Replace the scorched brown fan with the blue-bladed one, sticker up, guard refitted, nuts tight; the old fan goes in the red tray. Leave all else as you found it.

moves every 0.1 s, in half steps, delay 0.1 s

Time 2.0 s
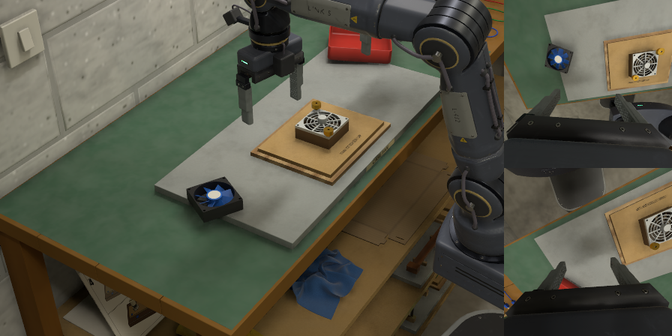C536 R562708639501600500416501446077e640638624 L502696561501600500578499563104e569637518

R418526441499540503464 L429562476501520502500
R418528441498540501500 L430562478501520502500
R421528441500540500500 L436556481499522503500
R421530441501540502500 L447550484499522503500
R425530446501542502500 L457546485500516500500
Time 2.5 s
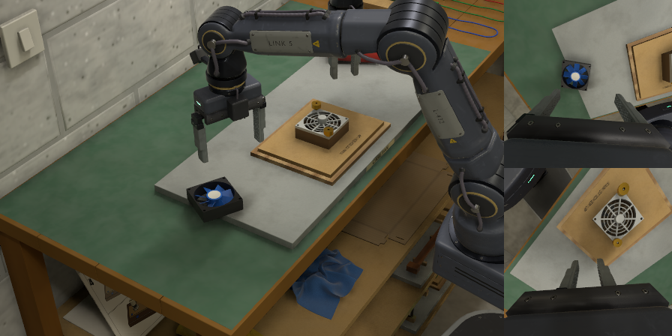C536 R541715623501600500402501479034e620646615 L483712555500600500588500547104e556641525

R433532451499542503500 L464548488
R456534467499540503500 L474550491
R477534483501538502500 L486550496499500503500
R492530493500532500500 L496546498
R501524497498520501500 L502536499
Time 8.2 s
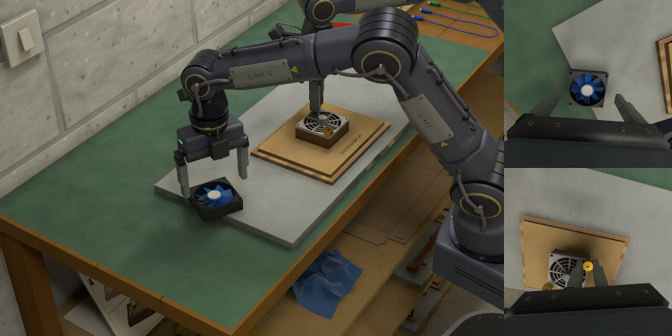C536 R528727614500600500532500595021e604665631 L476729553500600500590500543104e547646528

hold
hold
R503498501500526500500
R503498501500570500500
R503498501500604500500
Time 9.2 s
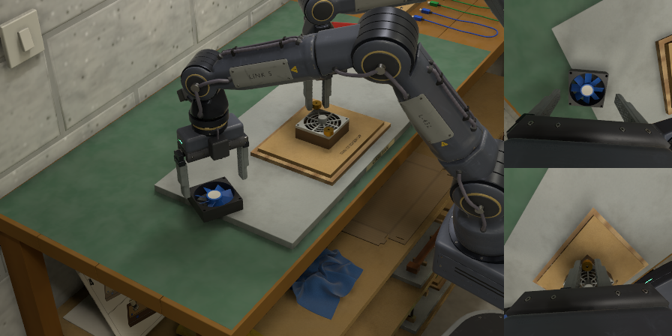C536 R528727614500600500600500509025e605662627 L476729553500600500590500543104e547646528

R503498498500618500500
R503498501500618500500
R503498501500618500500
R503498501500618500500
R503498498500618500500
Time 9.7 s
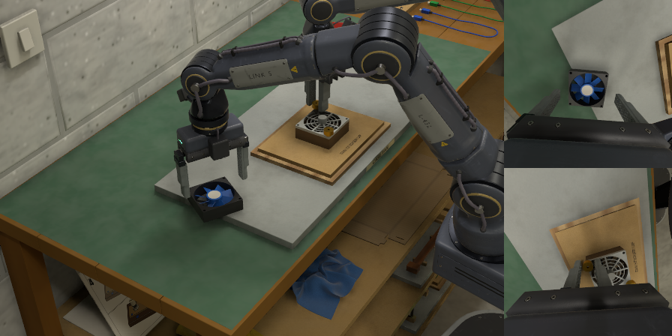C536 R528727614500600500557500418025e606659622 L476729553500600500590500543104e547646528

R502498499500616500500
R503498501500618500500
R503500501500618500500
R504500500500618500500
R504498500500618500500
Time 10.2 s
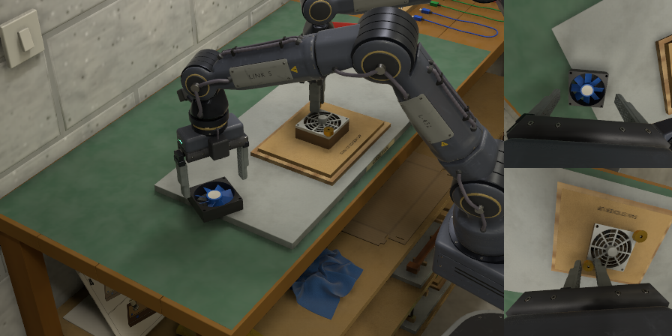C536 R528727614500600500459500409025e606658616 L476729553500600500590500543104e547646528

R503498501500618500500
R502498499500618500500
R502498499500618500500
R503498501500616500500
R503498501500620500500
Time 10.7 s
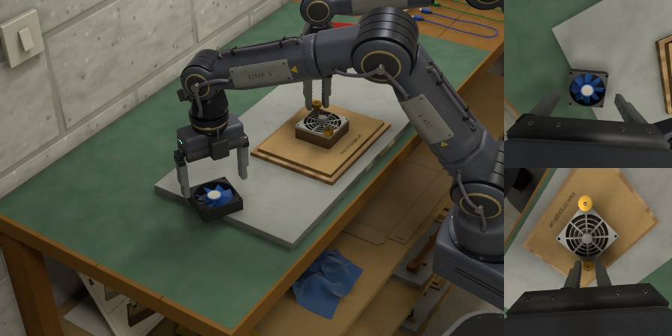C536 R528727614500600500400500491025e606657609 L476729553500600500590500543104e547646528

R504500500500618500500
R503500498501616502500
R503500501501616502500
R503498501500590500500
R503498501500548500500
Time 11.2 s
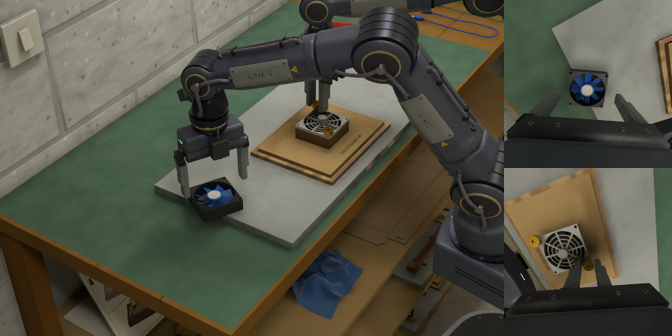C536 R528727614500600500442500581025e605658603 L476729553500600500590500543104e547646528

hold
hold
hold
R503498501500500500475
hold
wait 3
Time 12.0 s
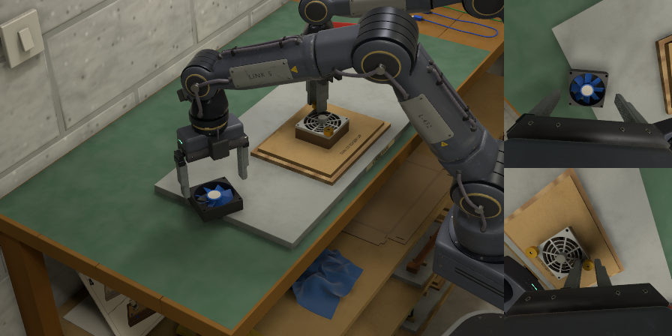C536 R528727614500600500452500588025e605658602 L476729553500600500590500543104e547646528

hold
R504498500498474501500
R504498500498430501500
R504498500500396500500
R503498498500384500500
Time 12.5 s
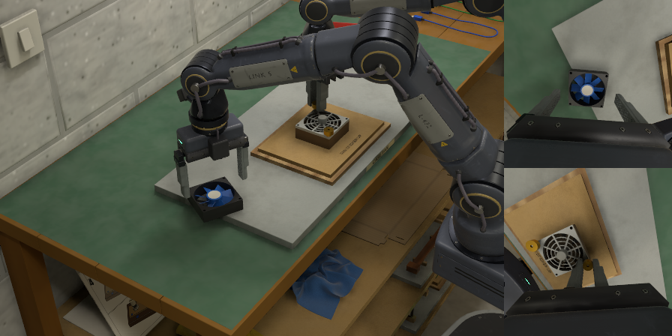C536 R528727614500600500434500575018e605658604 L476729553500600500590500543104e547646528

R503498498500382500500
R503498498500380500500
R504498500500378500500
R504498500500380500500
R506498499500384500500
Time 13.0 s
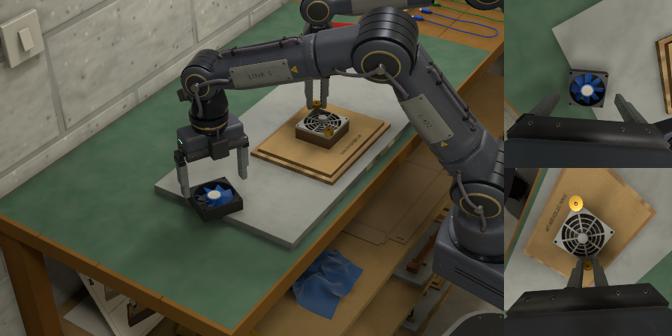C536 R528727614500600500402500481018e606657610 L476729553500600500590500543104e547646528

R506498499500380500500
R506498499499382498500
R506498499499382498500
R507498501499380498500
R507498501500380500500
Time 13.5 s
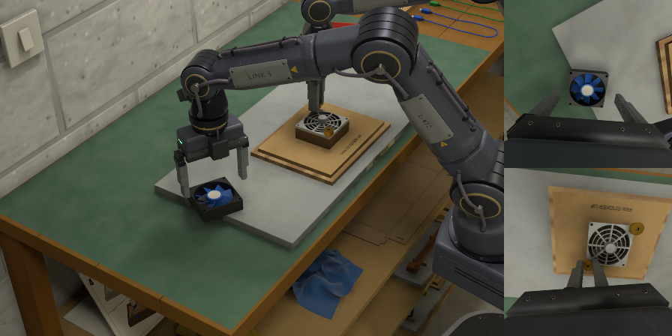C536 R527727614499600500466500406018e606658616 L476729553500600500590500543104e547646528

R507498501500382500500
R507498501502382499500
R507498501502380499500
R507498501502382499500
R507498501502382499500
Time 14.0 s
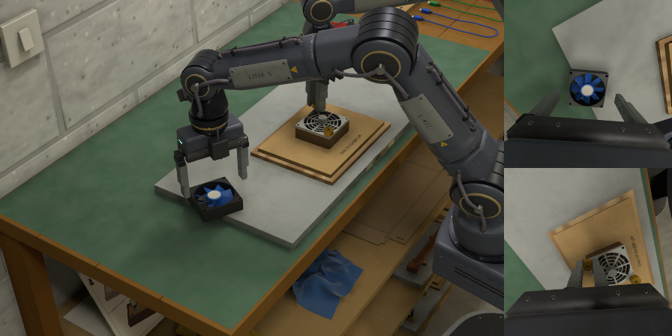C536 R527727614499600500565500424018e606659622 L476729553500600500590500543104e547646528

R505498502502382499500
R505498502502380499500
R505498502500382500500
R505498502500382500500
R505498502500382500500
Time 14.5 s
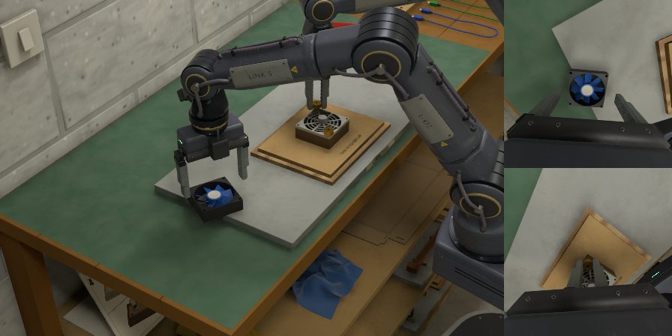C536 R528727614500600500598500519018e605662627 L476729553500600500590500543104e547646528

R505498502500382500500
R504498502500382500500
R504498502500408500500
R503498501500450500500
hold
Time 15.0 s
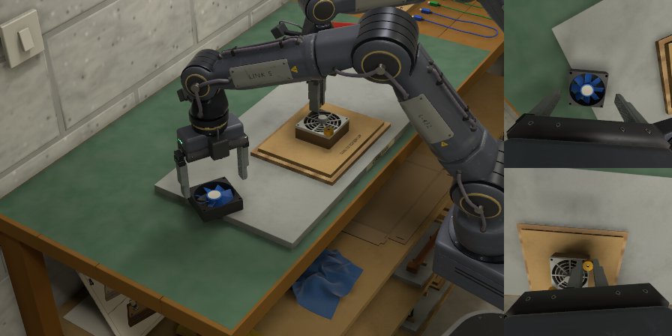C536 R528727614500600500539500592018e605665631 L476729553500600500590500543104e547646528

R503498501500498500500
hold
hold
R503498501500500500510
R503498501500500500507
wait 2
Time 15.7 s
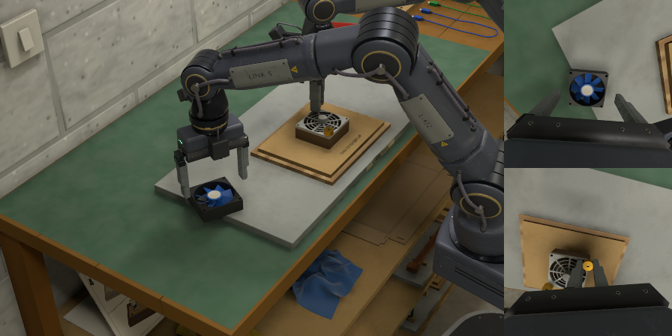C536 R528727614500600500532500595018e605665632 L476729553500600500590500543104e547646528

hold
hold
R504500500500526500500
R504500500500570500500
R504498500501602502500
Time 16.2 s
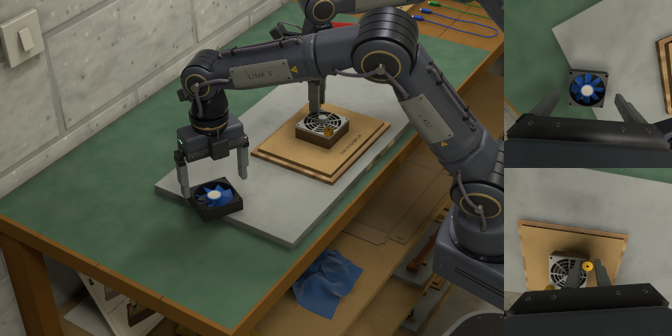C536 R528727614500600500544500590025e605665631 L476729553500600500590500543104e547646528

R502496499500616500500
R502498499500618500500
R503498501500618500500
R504498500500618500500
R503498501500618500500
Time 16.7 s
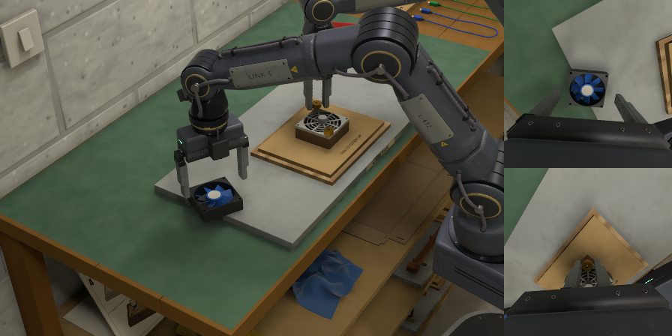C536 R528727614500600500600500509025e605662627 L476729553500600500590500543104e547646528

R502498499500618500500
R502498499500616500500
R503498501500616500500
R503498501500618500500
R503498501500618500500
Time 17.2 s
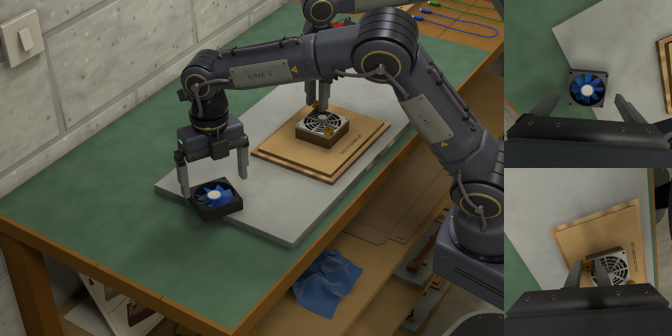C536 R528727614500600500558500419025e606659622 L476729553500600500590500543104e547646528

R503498498500620500500
R503498501500618500500
R503498501500618500500
R503500501500616500500
R503500498500618500500
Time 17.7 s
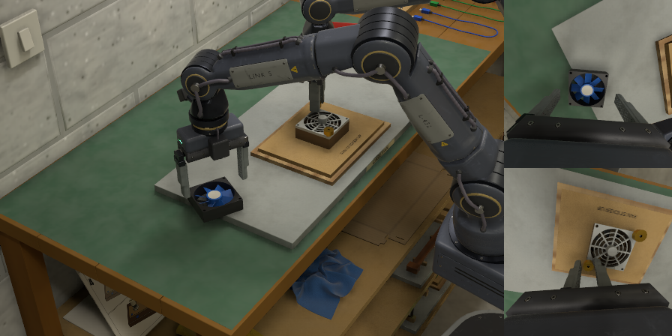C536 R528727614500600500458500409025e606658616 L476729553500600500590500543104e547646528

R503498498500616500500
R503498501500618500500
R503498501500616500500
R503498501500616500500
R503498498501618502500
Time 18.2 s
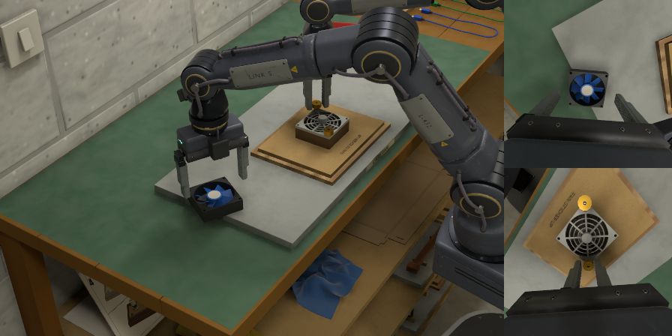C536 R528727614500600500400500492025e605657610 L476729553500600500590500543104e547646528

R504498500501616502500
R504498500500616500500
R503498501498616501500
R502500499500594500500
R503500501500548500500
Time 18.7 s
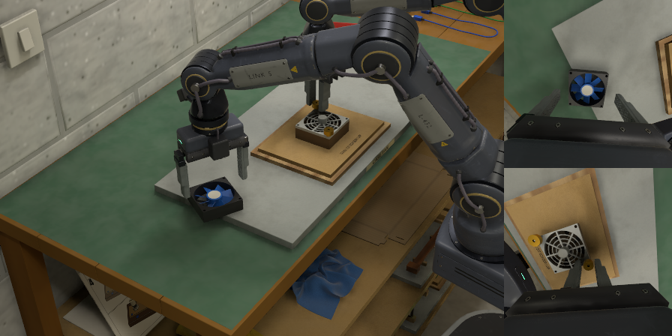C536 R528727614500600500441500581025e605657603 L476729553500600500590500543104e547646528

hold
R503498501501502502500
hold
hold
hold
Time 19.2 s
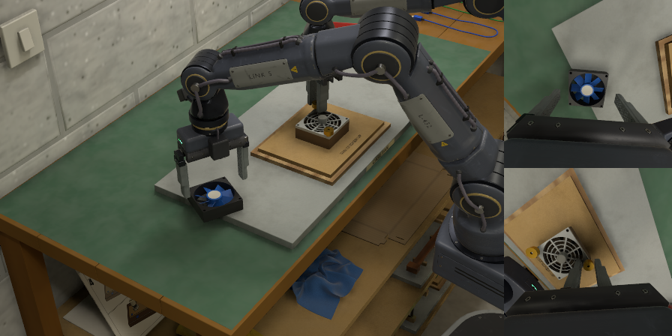C536 R528727614500600500452500588025e605658602 L476729553500600500590500543104e547646528

R503498501500498500475
hold
hold
hold
hold
hold
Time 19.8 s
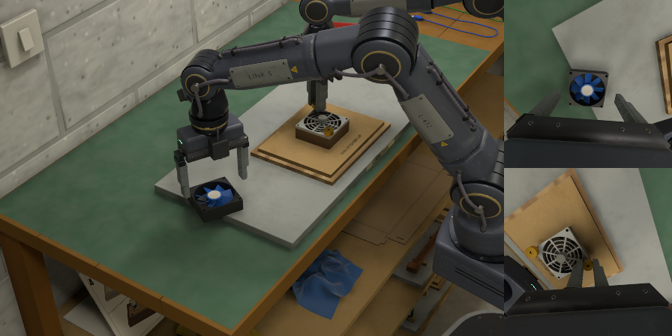C536 R528727614500600500451500587018e605658602 L476729553500600500590500543104e547646528

R504498500500476500500
R504498500500432500500
R504498500500396500500
R504498500500384500500
R504498500500380500500
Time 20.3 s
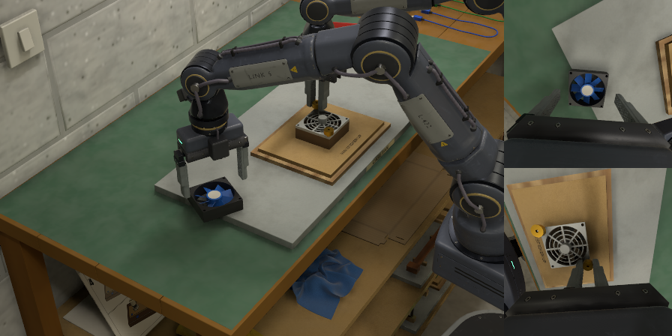C536 R528727614500600500414500552018e605657605 L476729553500600500590500543104e547646528

R504498500500382500500
R504498500500380500500
R504498500499380498500
R506498499499384498500
R506498499500382500500
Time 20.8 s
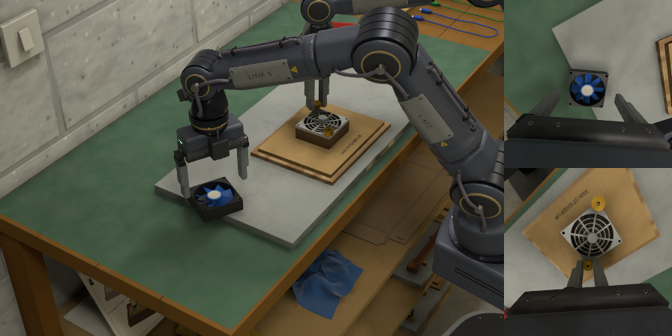C536 R527727614500600500412500452018e606657611 L476729553500600500590500543104e547646528

R506498499500382500500
R506498499500380500500
R506498499501380497500
R507498501501380497500
R507498501500380500500
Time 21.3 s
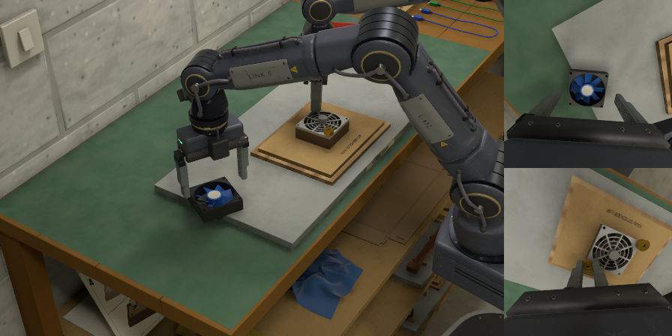C536 R527727614500600500497500400018e606658617 L476729553500600500590500543104e547646528

R507498501500382500500
R507498501502382499500
R507498501502382499500
R505498502502380499500
R505500502502382499500
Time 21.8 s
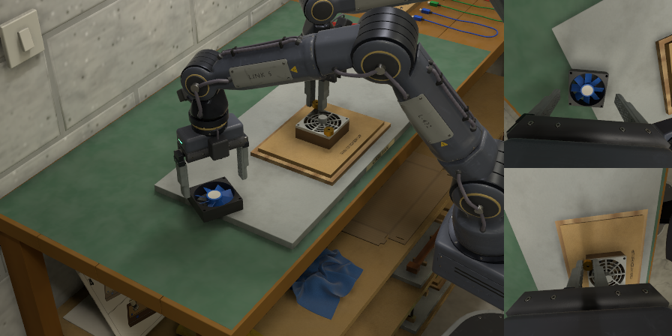C536 R528727614499600500585501448018e606660623 L476729553500600500590500543104e547646528

R505500502502382499500
R505498502502382499500
R505498502500382500500
R505498502500380500500
R505498502500382500500
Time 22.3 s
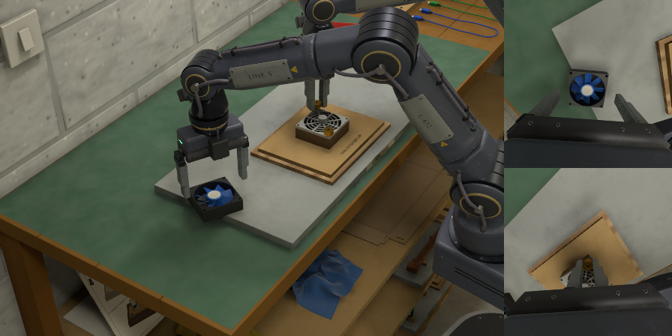C536 R528727614500600500588500547018e605662628 L476729553500600500590500543104e547646528

R505498502500378500500
R503498501500404500500
R503498501500450500500
hold
hold
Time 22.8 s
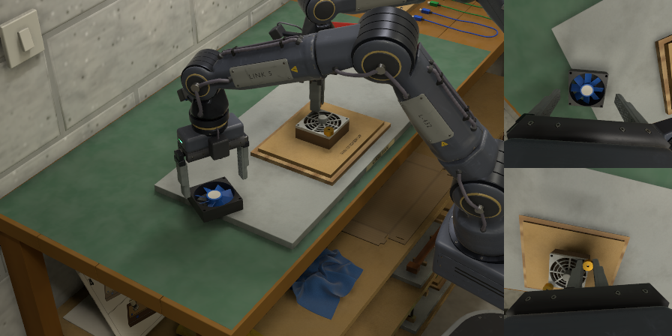C536 R528727614500600500533500594018e605665632 L476729553500600500590500543104e547646528

R503498501500500500510
R503498501500500500507
hold
hold
R504500500500508500500
R504500500500546500500
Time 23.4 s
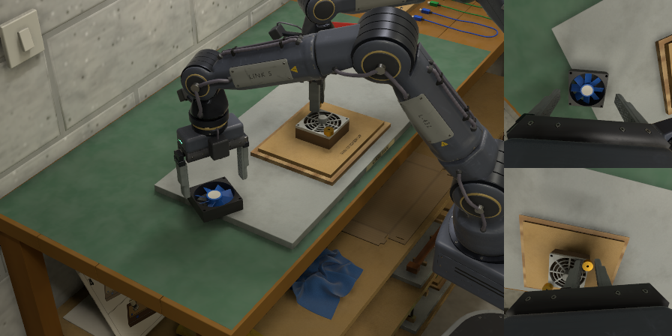C536 R528727614500600500533500594025e605665632 L476729553500600500590500543104e547646528

R504498500500588500500
R502496499500612500500
R502498499500618500500
R502498499500618500500
R504498500500616500500
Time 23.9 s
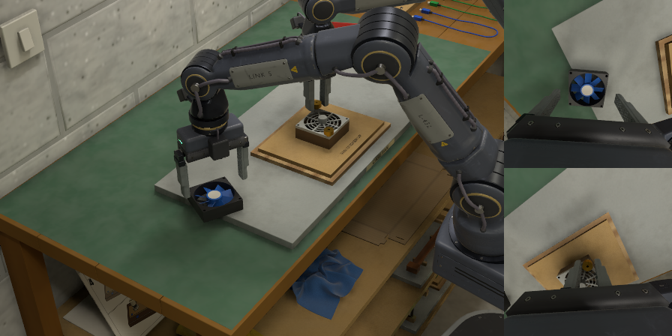C536 R528727614500600500592500539025e605663628 L476729553500600500590500543104e547646528

R504498500500616500500
R503498501500620500500
R502498499500616500500
R502498499500618500500
R503498498500618500500
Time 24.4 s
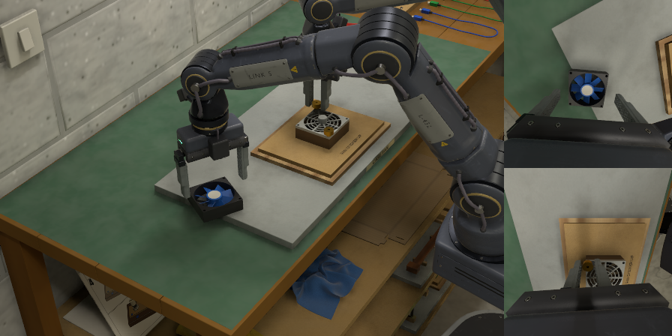C536 R528727614500600500580500440025e606660623 L476729553500600500590500543104e547646528

R503498501500618500500
R503498501500618500500
R503500501500618500500
R503500498500616500500
R504500500500618500500
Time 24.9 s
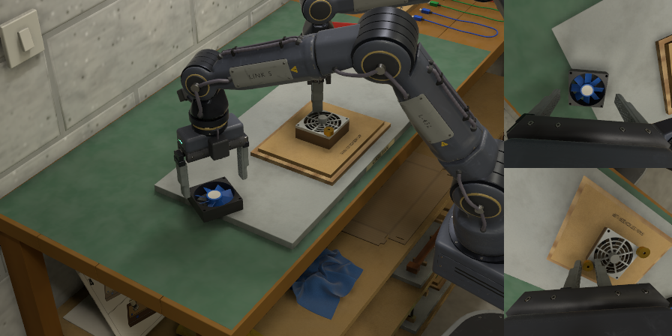C536 R528727614500600500488500401025e606658618 L476729553500600500590500543104e547646528

R503498501500616500500
R503498501500618500500
R502498499500620500500
R503498498501618502500
R504498500501616502500
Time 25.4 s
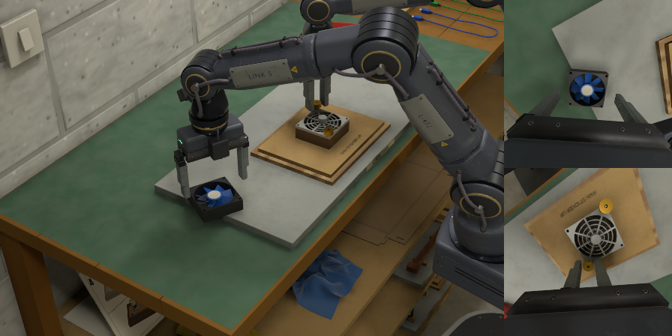C536 R528727614500600500408500461025e606658611 L476729553500600500590500543104e547646528

R503498501500616500500
R503498501498618501500
R503498501500618500500
R504498500500616500500
R502498499500610500500
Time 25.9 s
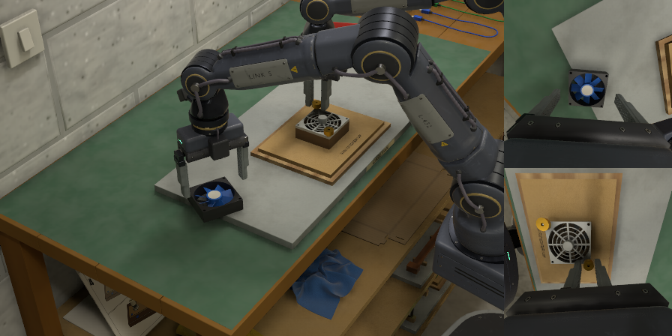C536 R528727614500600500420500560025e605657605 L476729553500600500590500543104e547646528

R502498499501570502500
R503498501501528502500
hold
hold
R503498501500498500475
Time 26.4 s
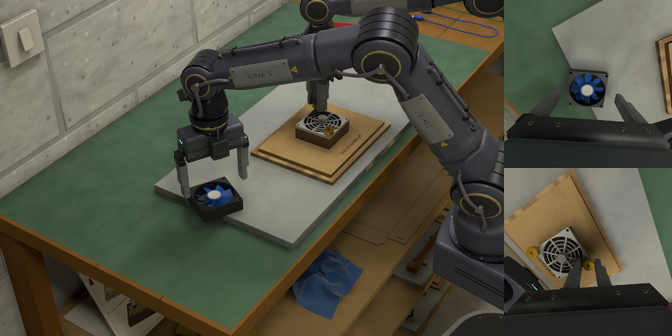C536 R528727614500600500452500588025e605657602 L476729553500600500590500543104e547646528

hold
hold
hold
hold
hold
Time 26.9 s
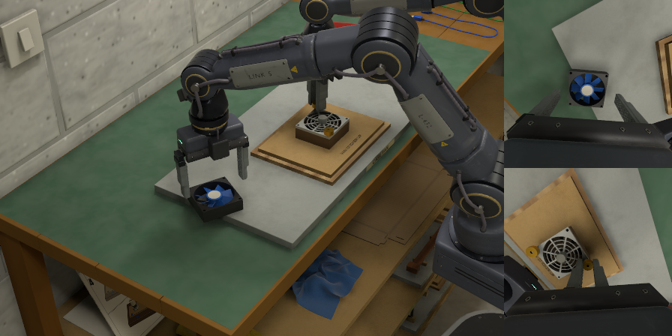C536 R528726614500600500451500587018e605658602 L476729553500600500590500543104e547646528

R503500498500492500500
R503500498500454500500
R503500498500412500500
R503500498500388500500
R503500498500382500500
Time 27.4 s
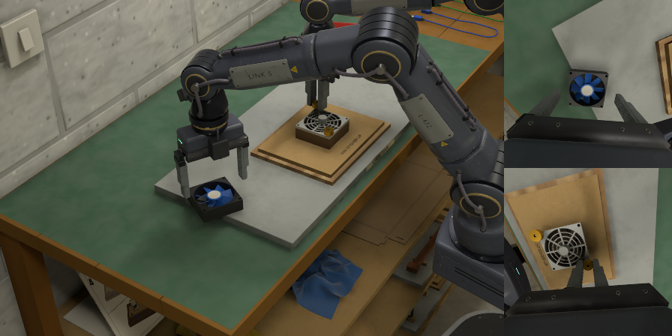C536 R528726614500600500421500561018e605657604 L476729553500600500590500543104e547646528

R503500498500380500500
R503500498499380498500
R503500498499382498500
R505500497500380500500
R506500499500380500500
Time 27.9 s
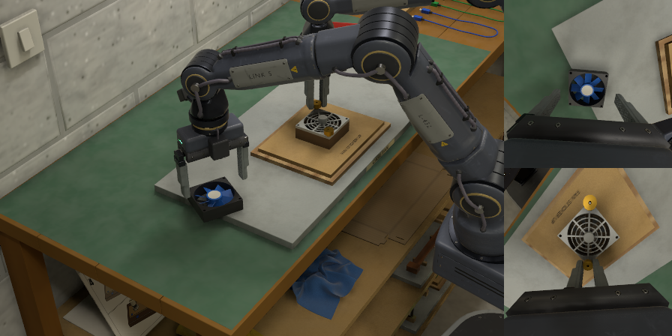C536 R528726615500600500408500462018e606657610 L476729553500600500590500543104e547646528

R506500499499382498500
R506500499499384498500
R506500499499384498500
R506500499499380498500
R506500499502382499500
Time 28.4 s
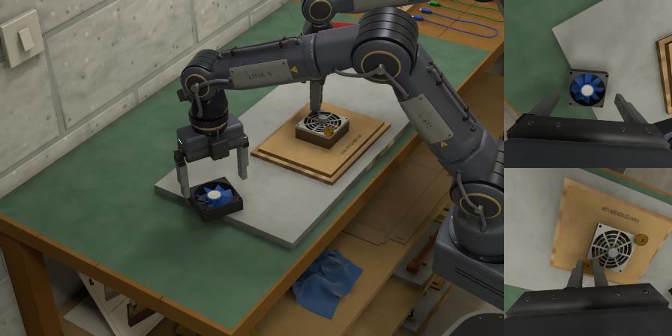C536 R527726614499600500487500401018e606658617 L476729553500600500590500543104e547646528

R507500501502382499500
R507500501502382499500
R507500501501382497500
R505500502501384497500
R505500502500384500500
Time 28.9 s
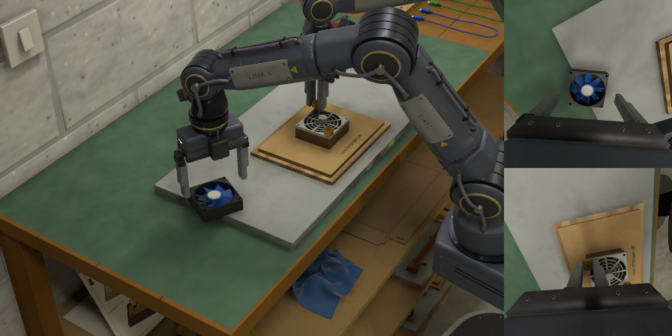C536 R527726614500600500580500440018e606660622 L476729553500600500590500543104e547646528

R505500502500384500500
R505500502500384500500
R505500502500384500500
R505500502500382500500
R504500502502380499500
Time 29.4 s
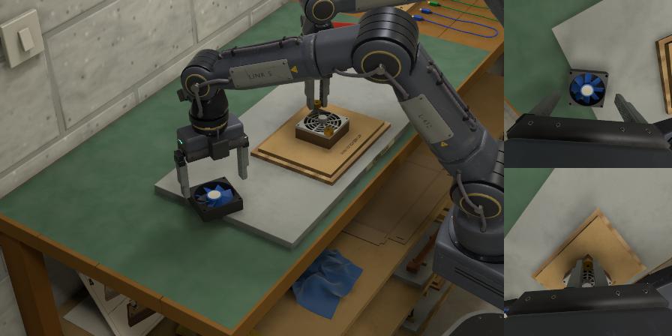C536 R528726614500600500593500538018e605662628 L476729553500600500590500543104e547646528

R504500502502380499500
R504500502500390500500
R503500501500428500500
R503500501500472500500
hold
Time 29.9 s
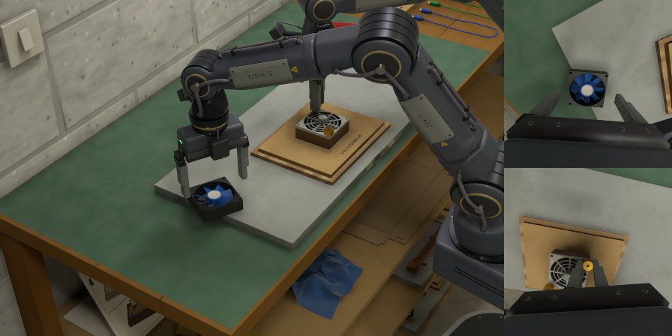C536 R528726614500600500533500594018e605665631 L476729553500600500590500543104e547646528

hold
R503500501500500500510
R503500501500500500507
hold
hold
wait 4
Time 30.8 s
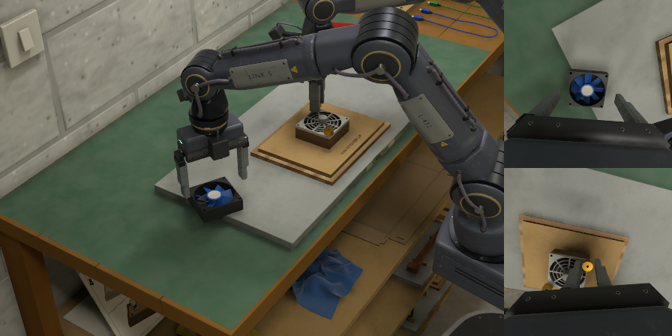C536 R528727614500600500532500595025e604665631 L476729553500600500590500543104e547646528

R503496498500508500500
R504498500500546500500
R503498501501590502500
R503498501501612502500
R502498499500616500500
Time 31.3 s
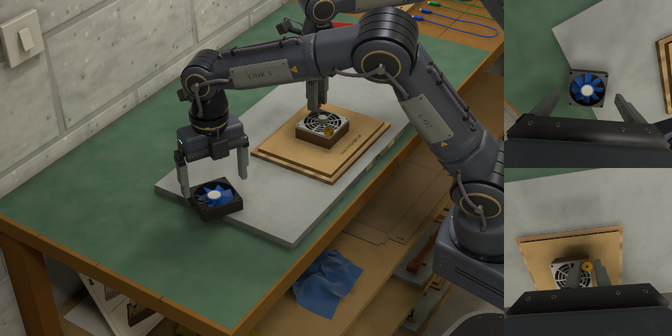C536 R528727614500600500568500573025e605664630 L476729553500600500590500543104e547646528

R502498499500616500500
R502498499500618500500
R503498498500616500500
R504498500500620500500
R504498500500616500500
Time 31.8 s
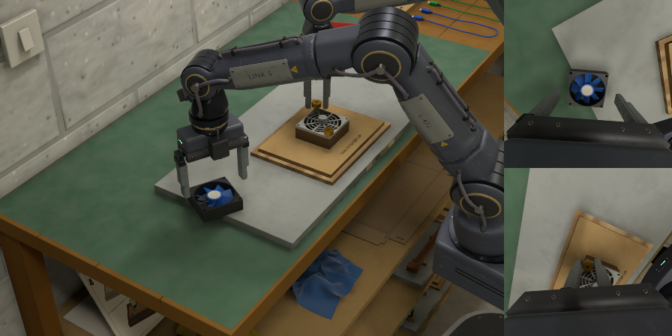C536 R528727614500600500597500477025e605661625 L476729553500600500590500543104e547646528

R503498501500616500500
R502498499500618500500
R503498501501616502500
R504498500501620502500
R504498500498616501500
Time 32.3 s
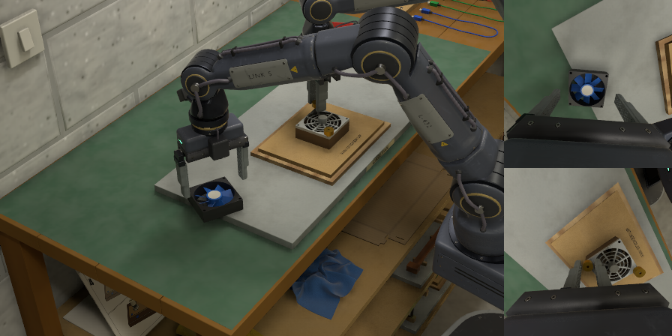C536 R528726614500600500530500405025e606659620 L476729553500600500590500543104e547646528

R502498499498618501500
R503498501500618500500
R502498499500618500500
R502500499500618500500
R502500499500618500500
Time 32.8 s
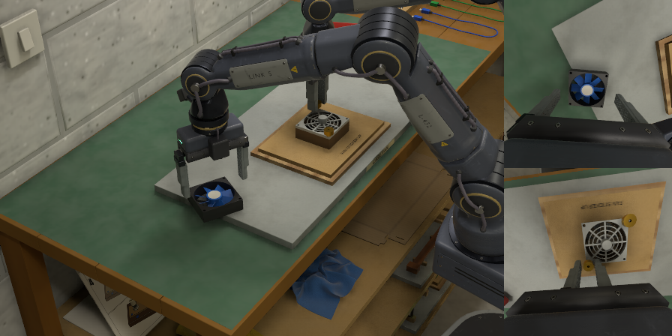C536 R528726614500600500432500427025e606657614 L476729553500600500590500543104e547646528

R504498500500618500500
R504498500500618500500
R503498501500610500500
R503498501500572500500
R503498501501528502500
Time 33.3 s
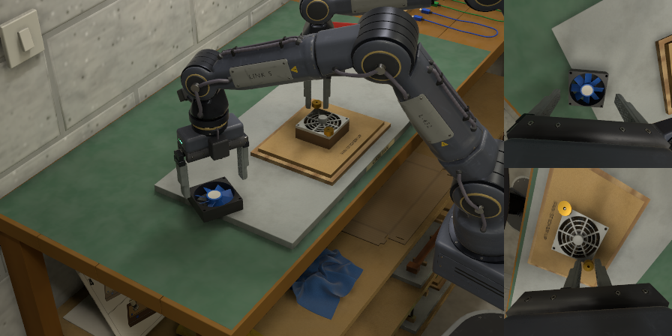C536 R528726614501600500402501517025e605657608 L476729553500600500590500543104e547646528

hold
hold
R503498501498500501475
hold
R503498501500500500500
